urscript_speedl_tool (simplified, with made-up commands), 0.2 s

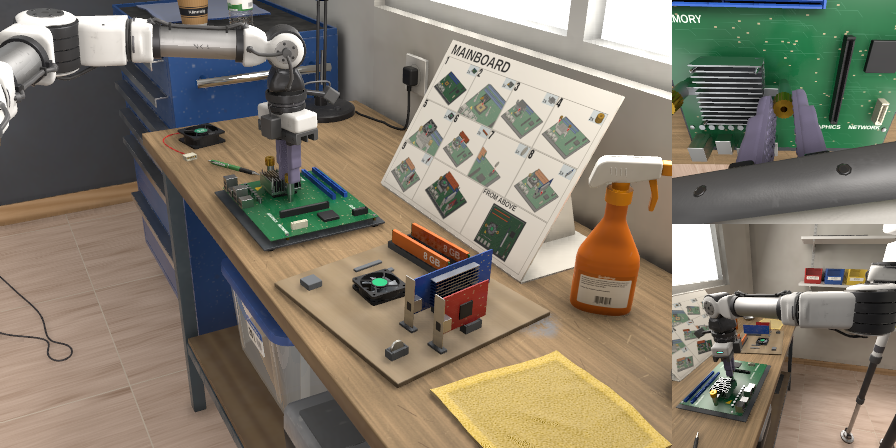R -88 493 1203, 0 100 0, 65 0 -76, 16. Base. Camera 1363, 0 44 90, 100 1 0

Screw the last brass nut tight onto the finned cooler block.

speedl(in_tool([0.000, 0.000, 0.000, 0.00, 0.00, 0.10]), a=5)
rq_move(222)
set_base([0.000, 0.000, 0.00])
